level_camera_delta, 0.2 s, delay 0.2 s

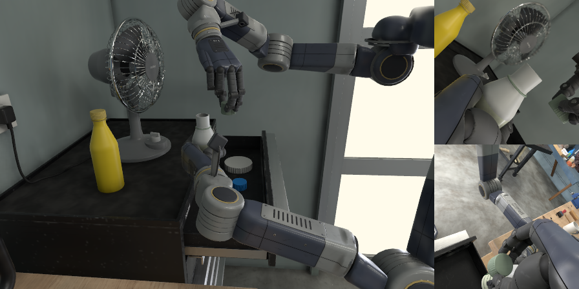R 18 174 647, 0 100 -1, 44 -1 -90, 23, tips 15 26 124, 23 66 125, 5 63 125, -10 43 56, -22 41 51. L -10 257 639, 45 -2 89, 89 8 -45, 0, tips 17 -47 114, 24 -62 122, 5 -47 112, -11 -44 108, -32 -91 109. Camera 1351, -1 38 92, 100 3 0

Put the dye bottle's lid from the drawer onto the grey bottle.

R492518455501495500485t503532488i498483495m501486494r499501500l500500500 L550541496500528500500t502478486i499506499m500501499r500500500l499501501
